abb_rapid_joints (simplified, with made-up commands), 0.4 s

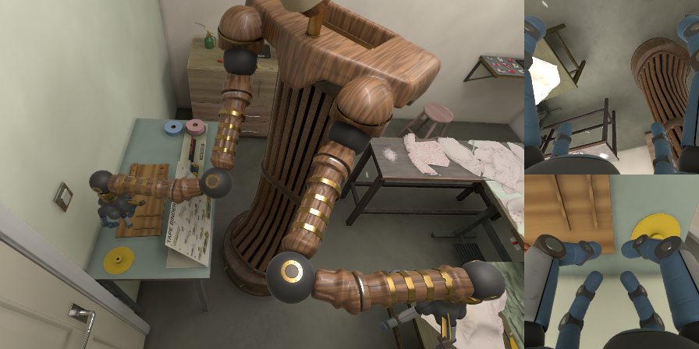R joints -43 60 99 92 -59 -81 -55, 670 -318 183, 2 -2 -100, 100 3 2, 44, tips 0 -32 179, 32 0 179, 0 32 179, -32 0 179. L joints 15 83 87 126 -86 -97 20, 219 691 473, 0 0 -100, 94 -34 0, 195, tips 0 110 179, 110 0 179, 0 -110 179, -110 0 179. Torso joints 630. Base. Camera 734 451 1339, -48 -38 -79, -71 70 10
T_ROB_R: MoveAbsJ [-43.1,60.0,99.3,92.2,-59.1,-81.4,-55.3], v10, fine, tool0;
T_ROB_R: g_MoveTo 44.1;
T_ROB_R: Set_thumb [0.0,-31.9,178.9];
T_ROB_R: Set_index [31.8,-0.5,179.2];
T_ROB_R: Set_middle [0.1,31.8,178.8];
T_ROB_R: Set_ring [-32.0,-0.2,179.0];
T_ROB_L: MoveAbsJ [14.6,82.6,86.9,125.8,-85.6,-97.0,20.2], v10, fine, tool0;
T_ROB_L: g_MoveTo 195.4;
T_ROB_L: Set_thumb [0.0,109.7,178.8];
T_ROB_L: Set_index [109.8,0.0,178.8];
T_ROB_L: Set_middle [0.0,-109.8,178.8];
T_ROB_L: Set_ring [-109.8,0.0,178.8];
Set_torso [629.6];
Set_base [0.0,0.0,0.0];

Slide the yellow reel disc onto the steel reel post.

T_ROB_R: MoveAbsJ [-37.4,61.3,96.4,73.8,-63.3,-75.6,-43.1], v300, fine, tool0;
T_ROB_R: g_MoveTo 44.0;
T_ROB_R: Set_thumb [0.0,-31.4,179.1];
T_ROB_R: Set_index [31.7,-0.5,179.3];
T_ROB_R: Set_middle [0.1,31.6,178.8];
T_ROB_R: Set_ring [-31.8,-0.2,179.0];
T_ROB_L: MoveAbsJ [14.6,82.6,86.8,125.8,-85.7,-97.0,20.1], v10, fine, tool0;
Set_base [0.0,-0.1,0.0];
